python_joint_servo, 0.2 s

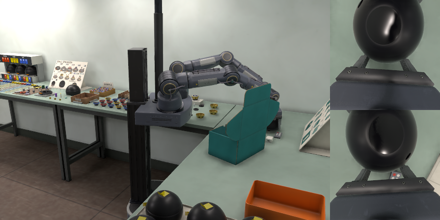R joints -12 88 4 35 -17 53 -72, 676 29 811, 13 20 -97, 99 4 14, 81. L joints 9 75 14 52 -29 47 -78, 672 153 811, 14 -20 -97, -99 -3 -14, 85. Torso joints 574. Base. Camera 293 -1768 1475, -15 94 -30, 99 16 -1
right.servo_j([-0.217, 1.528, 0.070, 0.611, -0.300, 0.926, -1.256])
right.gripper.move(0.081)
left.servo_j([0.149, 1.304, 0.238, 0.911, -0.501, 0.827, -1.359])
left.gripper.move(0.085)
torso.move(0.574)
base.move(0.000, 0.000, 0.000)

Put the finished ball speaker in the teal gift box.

right.servo_j([-0.222, 1.516, 0.073, 0.620, -0.296, 0.926, -1.252])
right.gripper.move(0.080)
left.servo_j([0.143, 1.291, 0.244, 0.922, -0.496, 0.834, -1.357])
left.gripper.move(0.080)
